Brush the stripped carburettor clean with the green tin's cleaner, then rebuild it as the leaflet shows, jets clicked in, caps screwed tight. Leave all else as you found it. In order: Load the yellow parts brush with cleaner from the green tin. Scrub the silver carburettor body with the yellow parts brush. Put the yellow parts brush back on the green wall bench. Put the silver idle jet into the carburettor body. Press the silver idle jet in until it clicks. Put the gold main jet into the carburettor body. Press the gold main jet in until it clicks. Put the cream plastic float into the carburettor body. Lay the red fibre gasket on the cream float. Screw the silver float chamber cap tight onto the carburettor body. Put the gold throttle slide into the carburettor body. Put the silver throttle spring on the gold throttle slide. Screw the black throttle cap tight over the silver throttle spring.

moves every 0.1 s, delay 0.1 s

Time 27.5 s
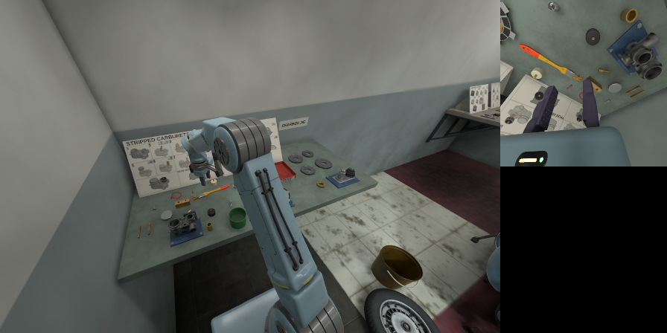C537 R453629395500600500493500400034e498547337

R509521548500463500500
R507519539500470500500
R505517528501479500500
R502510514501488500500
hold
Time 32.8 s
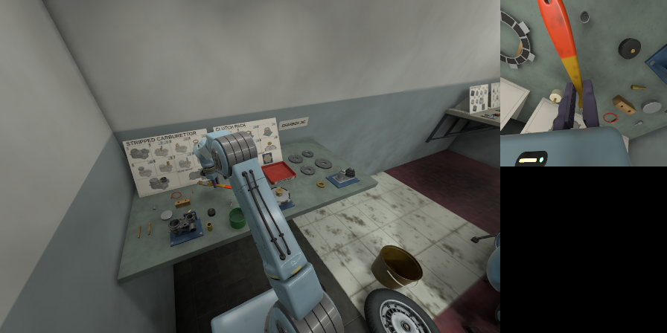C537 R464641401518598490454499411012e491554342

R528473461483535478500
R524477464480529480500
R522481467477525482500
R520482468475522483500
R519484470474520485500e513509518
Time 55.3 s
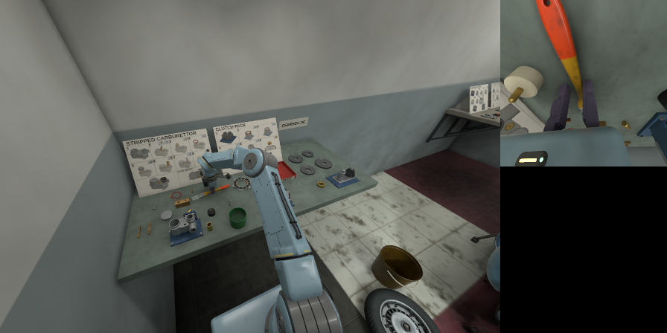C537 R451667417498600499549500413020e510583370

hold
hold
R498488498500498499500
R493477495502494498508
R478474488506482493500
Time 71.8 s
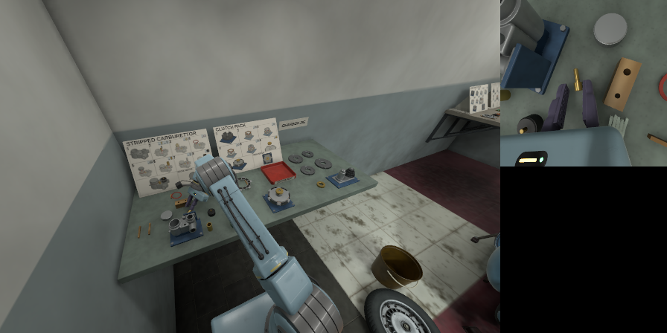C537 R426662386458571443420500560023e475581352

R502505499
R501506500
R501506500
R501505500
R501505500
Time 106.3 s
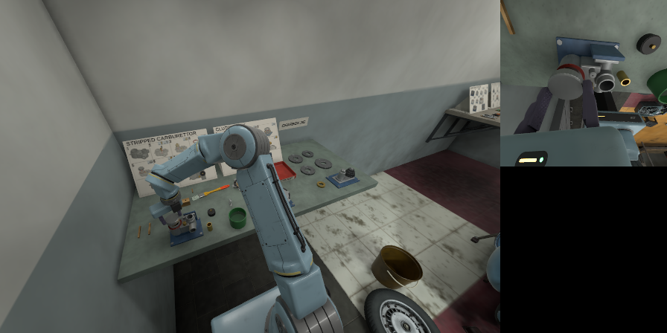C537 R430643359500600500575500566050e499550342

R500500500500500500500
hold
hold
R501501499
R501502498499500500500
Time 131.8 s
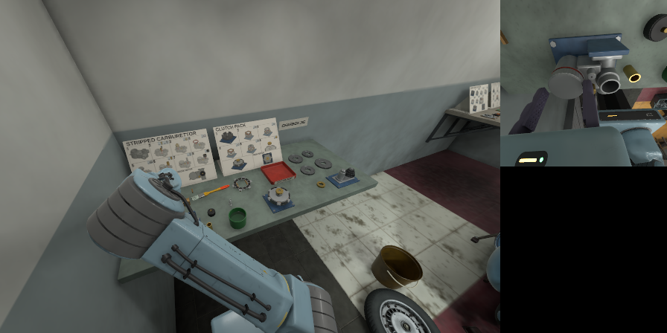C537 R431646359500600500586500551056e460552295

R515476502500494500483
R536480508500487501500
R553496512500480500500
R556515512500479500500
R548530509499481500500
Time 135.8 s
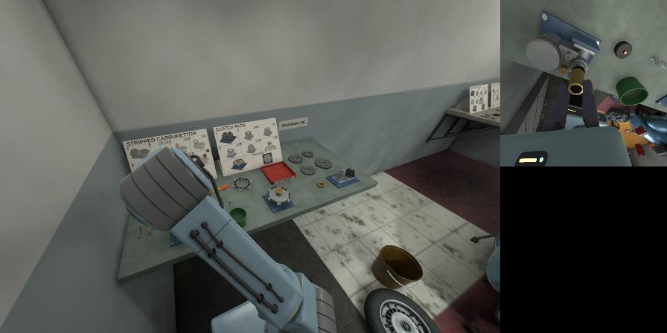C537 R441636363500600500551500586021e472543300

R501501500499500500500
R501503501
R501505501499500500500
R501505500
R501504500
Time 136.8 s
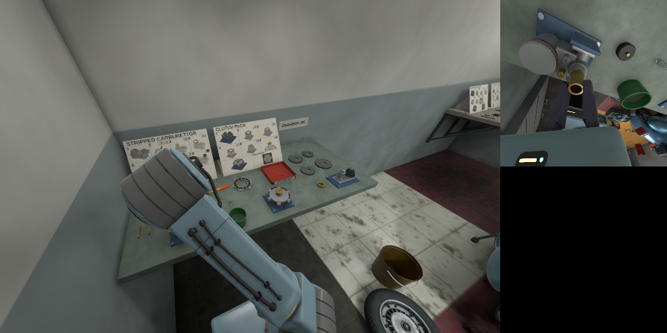C537 R442640364500600499551501586021e471545301

R500506500
R500506500
R500505500
R500505500
R500506500
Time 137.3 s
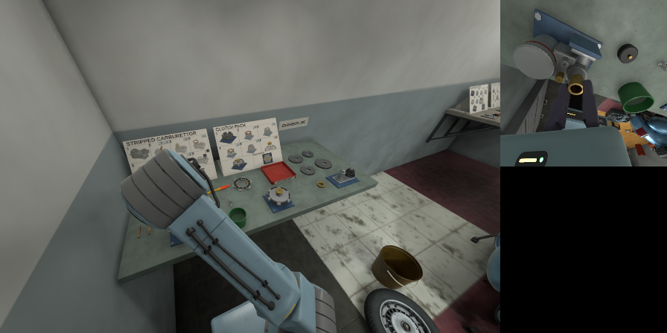C537 R442643364500600499551501586021e470546302

R500505500
R500503500
R500502500
hold
hold
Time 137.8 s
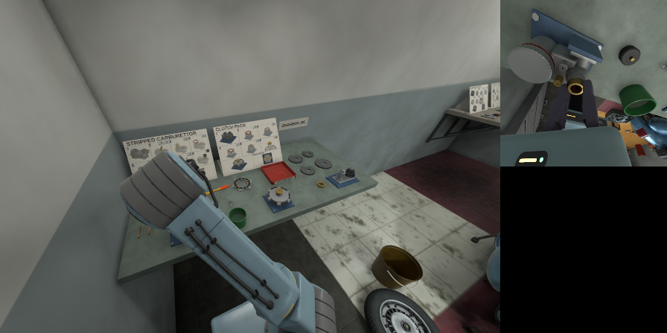C537 R442645364500600499551501586021e469547303

R500501500500500500510
R500501500500500500506
hold
hold
hold
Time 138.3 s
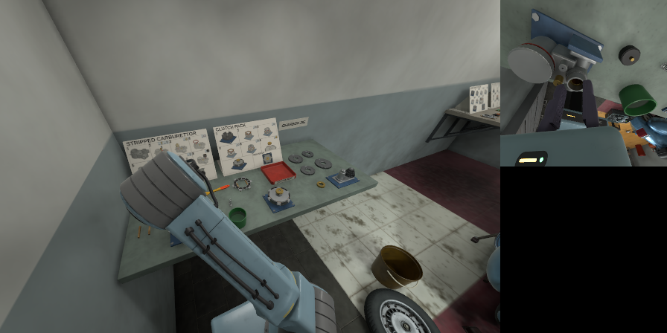C537 R442645364500600499551501586027e469547303

hold
R506494507500493500500
R514488516500484500504
R527492527500472500500
R535502535501461499500
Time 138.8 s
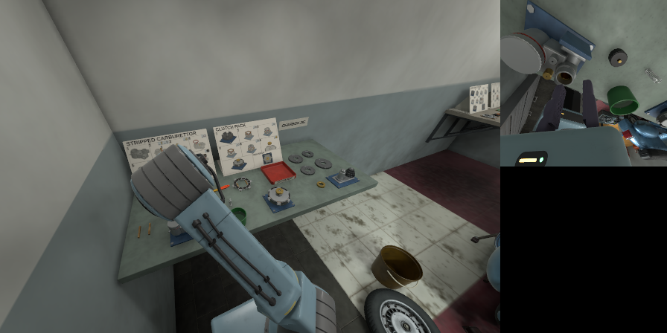C537 R446642368500600499536501593031e472545305

R539508541501455500500
R539510541500455500500
R540514541500455500500
R538516538500457500500
R528515528501467500500
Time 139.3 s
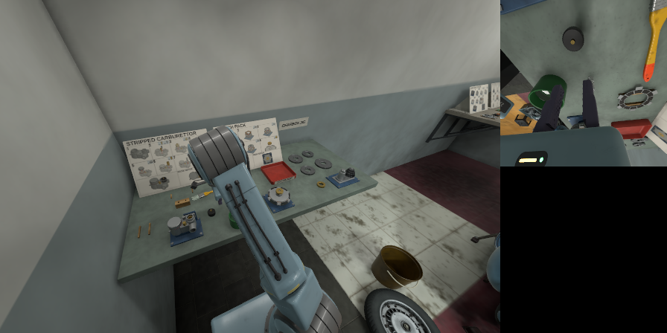C537 R467647390500600499455501589031e485546326

R519514519501478500500
R509508509500489500500
R503503503
hold
hold
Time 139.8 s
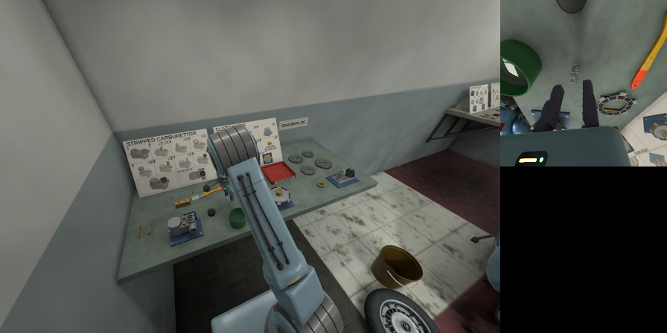C537 R474652397500600500431500573031e492549336

R503507499500501500492
R506513498
R505514498
R503510498
R501507499
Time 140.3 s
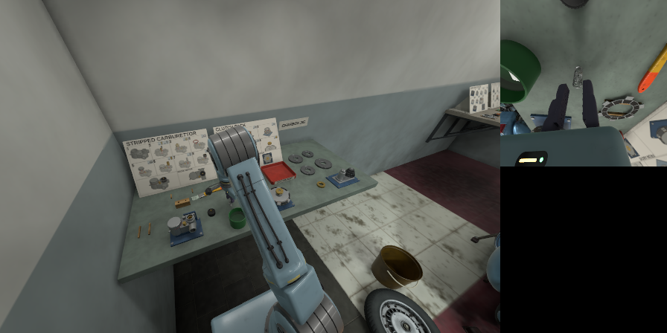C537 R476657396500600500432500573023e492550337

R501503499
hold
hold
R500500500501500500477
hold
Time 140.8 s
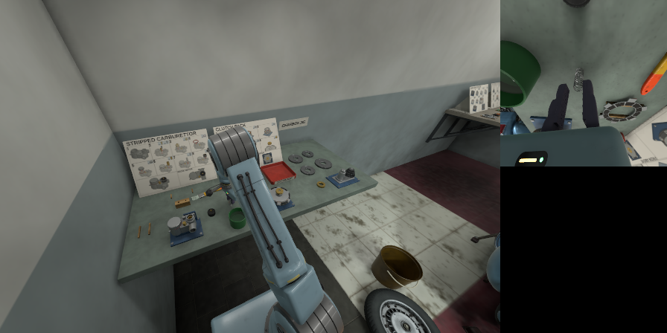C537 R477658396500600500432500573022e491550338

hold
hold
hold
hold
R495491495499495499500
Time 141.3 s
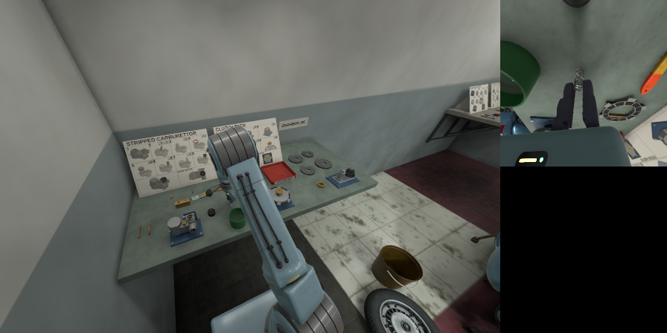C537 R476658396500600501432499573013e491550338

R488481489499489499500
R478474480500481500500
R471472472500473500500
R465471467500468500500
R463473466500467500500
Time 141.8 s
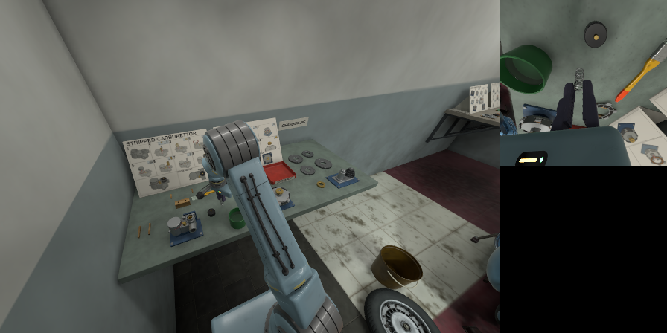C537 R464645384500600500408500540013e492542327

R463474466500466500500
R462476465500465500500
R462479465500465500500
R464485467500467499500
R472495474500474500500
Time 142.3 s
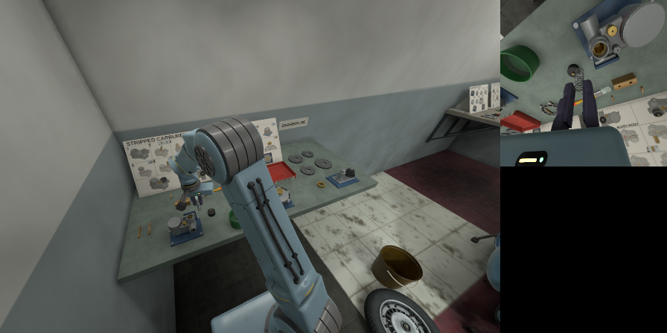C537 R445633367500600500402500482013e493537318

R482505483499483500500
R492506493499492500500
R497502498
hold
hold
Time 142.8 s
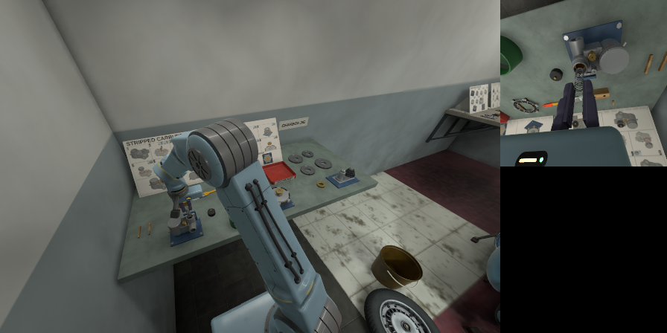C537 R438634361500600500408500461013e490538316

hold
R500502501497501499500
R500503502493501498500
R499504504492500497500
R499504503492500497500
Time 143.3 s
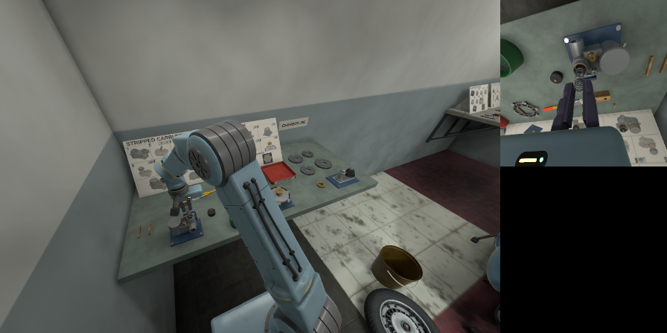C537 R438635361502600493408500462013e489539318

R499504502492500496500
R500504503492500496500
R499504502492500497500
R499504501494500498500
R500505500
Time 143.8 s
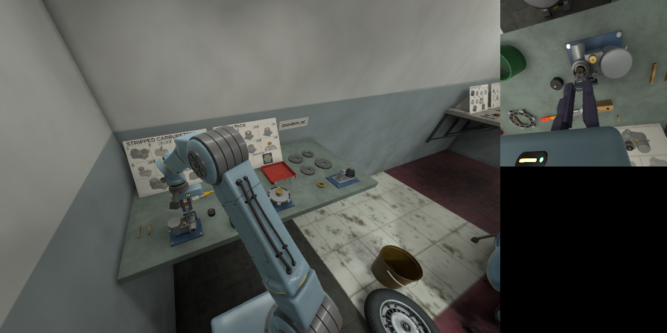C537 R438637362509597479408500461013e486545325

R500504500
R500503501
hold
R499500503
R499501502501500500500
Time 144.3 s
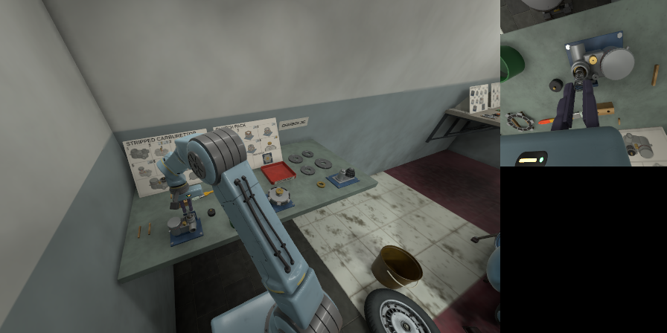C537 R438638363509597478408500461013e485546327

R500502500503500501500
R501501499506500502500
R501501498508500504500
R501501497509500504500
R501501496509500504500
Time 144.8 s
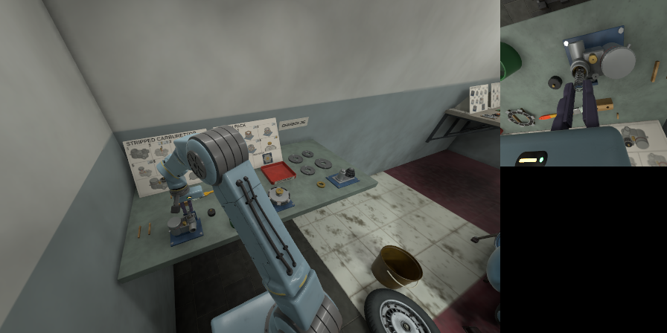C537 R438639362504599489408500461013e486543323

R501500496509500504500
R502501497509500504500
R501502497507500503500
R500504499
R500505500
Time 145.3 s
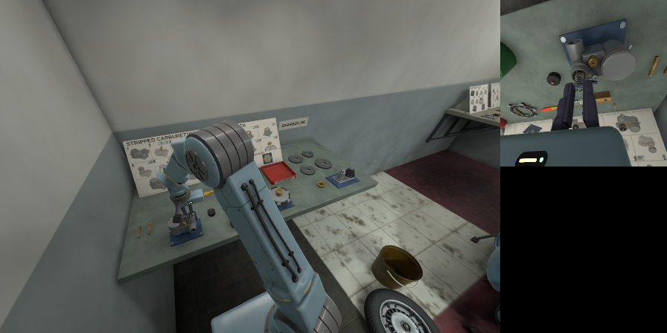C537 R438640361499600502408500461013e488539317

R500506500
R500506500
R500506500
R500506500
R500505500
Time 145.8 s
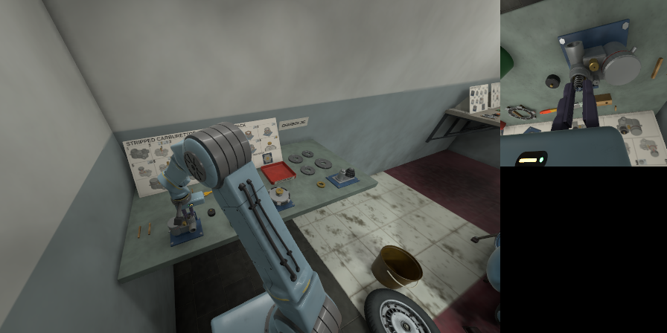C537 R438644361499600501408500461013e487540318

R500504500
R500503500
hold
hold
R500500500500500500510
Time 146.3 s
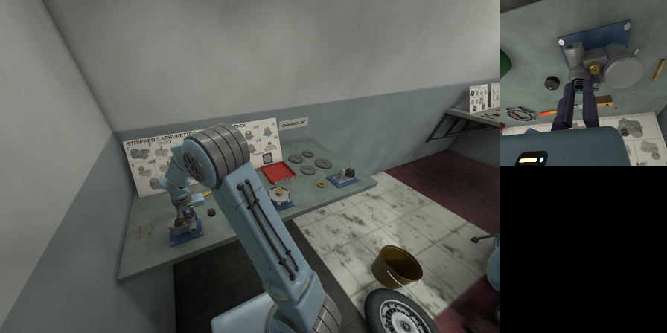C537 R438645361499600501408500461013e487541319

R500500500500500500507
hold
hold
hold
hold
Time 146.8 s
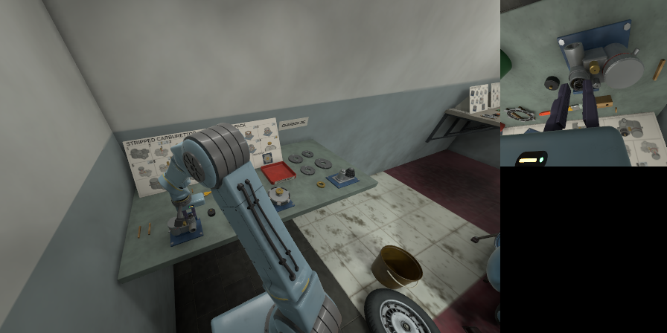C537 R438645361499600501408500461020e487541319

R502490501500494500500
R505482504500487499533
R511486509500474499500
R516497513500462499500
R520507515500456499500
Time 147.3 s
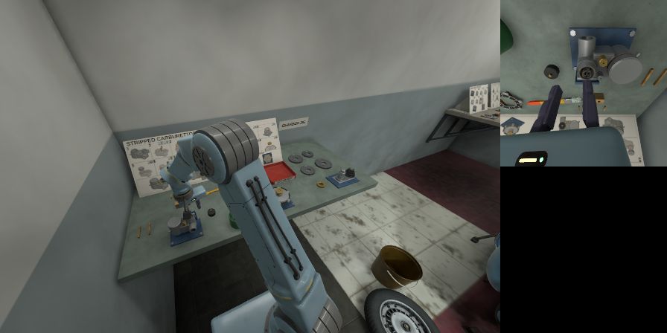C537 R442640364499600501423500436040e491539319

R520512515500455499500
R520517516500454499500
R520520516500455499500
R520524516500456499500
R518526515500458499500
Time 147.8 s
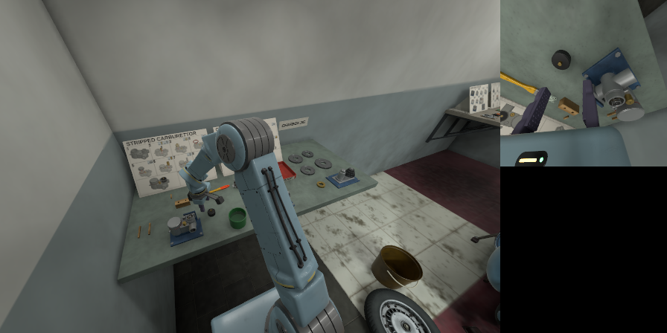C537 R454649373500600500506500400053e500543334

R514526511500468500500
R509522506500480500500
R504513503500491500500
R501504501
R500500500501500500500
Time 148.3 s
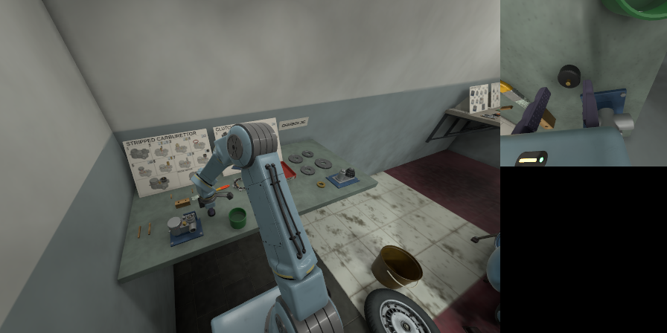C537 R458659376500600500540500408053e503548341

hold
R500500500500500500500
hold
R500501501500500500492
R499506502
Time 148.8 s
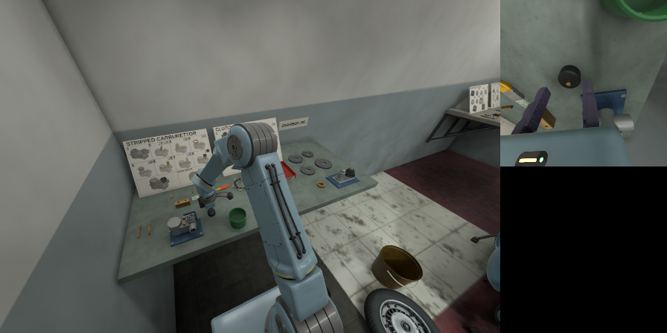C537 R458659376500600500540500408053e503548341

R498512502499501500500
R498515502
R499513502
R500508501
R500503501
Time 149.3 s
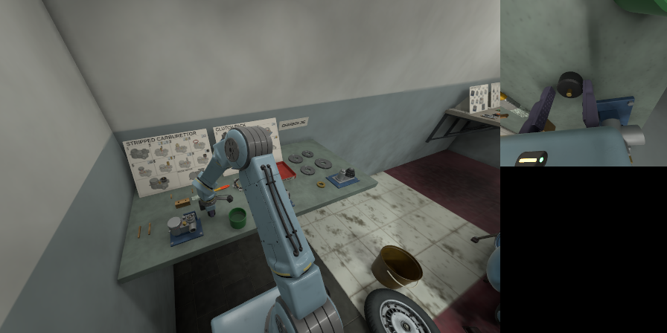C537 R457665377500600499539499408045e500551344

R500501501
R499500501500500500460
R499500500500500500460
R500500500500500500460
R500500500500500500490
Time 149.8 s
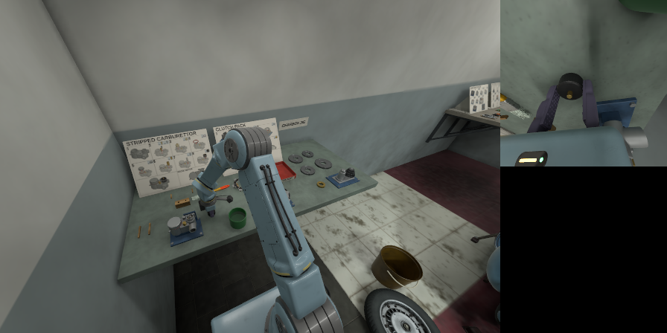C537 R457665378500600500539500408036e500552345

R500500500500500500490
R500500500500500500490
hold
hold
hold
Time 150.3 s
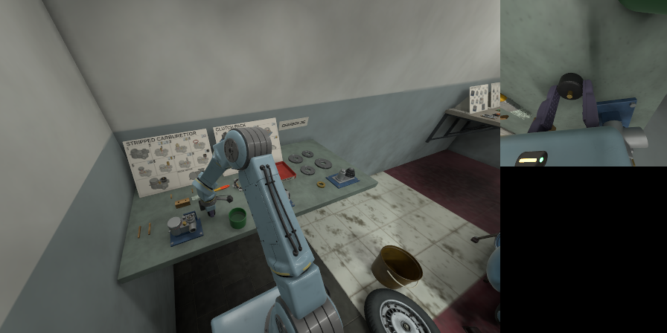C537 R457665378500600500539500408036e500552345

hold
R499487499500497500500
R498473498500492500500
R495462494501479500500
R492459491500467500500
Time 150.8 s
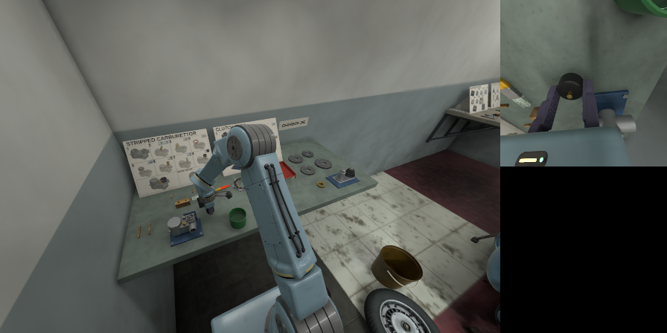C537 R456655376500600500553500415036e504547341

R490463489500460500500
R489470489500457499500
R488476488500456499500
R488480488500455499500
R489484489500456500500
